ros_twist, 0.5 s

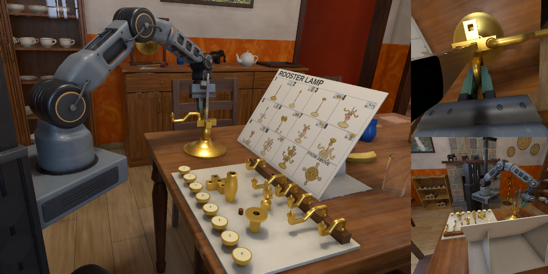R 578 -135 907, -18 -18 -97, -69 73 0, 12. Base. Camera -407 -668 1211, 83 44 -35, 48 -88 4

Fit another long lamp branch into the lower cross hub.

twist: {linear: {x: 0.002, y: 0.001, z: 0.003}, angular: {x: 0.00, y: 0.00, z: 0.00}}
gripper: {position: 0.026}
cmd_vel: {linear: {x: 0.000, y: 0.000}, angular: {z: 0.000}}
